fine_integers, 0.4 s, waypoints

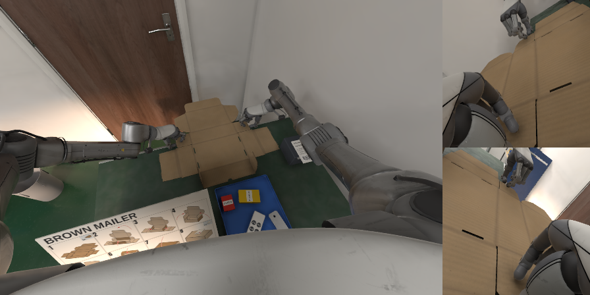R 690 -237 6, -1 19 -98, 17 97 19, 10, tips 17 31 122, 18 69 124, 7 47 80, -11 43 72. L 635 129 6, 5 -19 -98, -46 87 -19, 11, tips 17 -31 122, 18 -69 124, 7 -47 80, -11 -44 72. Base. Head -9 57. Camera 124 -10 729, 53 -8 -84, -15 -99 0
68966,-23674,606,-2634,-30941,-3027,1038,1655,3148,12205,1838,6926,12386,660,4685,8032,-1061,4349,7180,63467,12857,609,-7431,30314,-3052,1059,1652,-3135,12215,1833,-6935,12384,676,-4692,7995,-1062,-4354,7179,0,0,0,-1505,10011

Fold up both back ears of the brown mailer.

68748,-22689,714,-2632,-30883,-3156,0,1636,3149,12236,1829,6937,12391,641,4725,8000,-1061,4417,7134,63531,11626,744,-7423,30300,-3178,100,1675,-3237,12240,1827,-6937,12386,666,-4694,7936,-1062,-4423,7132,-6,-1,-1,-1523,10005
